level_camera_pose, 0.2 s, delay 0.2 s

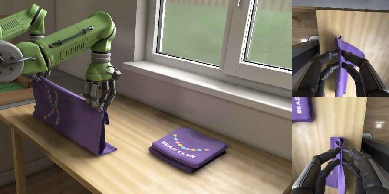R -128 337 868, 0 100 0, -68 0 -73, 1, tips 18 -6 146, 18 11 147, -18 9 147, -18 -7 147. L -428 339 1150, 0 100 0, 68 0 73, 1, tips 18 6 147, 18 -11 147, -18 -8 147, -18 8 147. Base. Camera 513, 2 32 95, 100 -7 0
R468584467500600500432500427001t500500500i500500500m500500500r500500500 L393585538500600500568500573001t500500500i500500500m500500500r500500500 B500500500

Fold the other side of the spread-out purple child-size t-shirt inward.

R471588470500600500432500427000t500530479i500457469m500457468r500543467 L396589541500600500568500573000t500469479i500543468m500542468r500458468
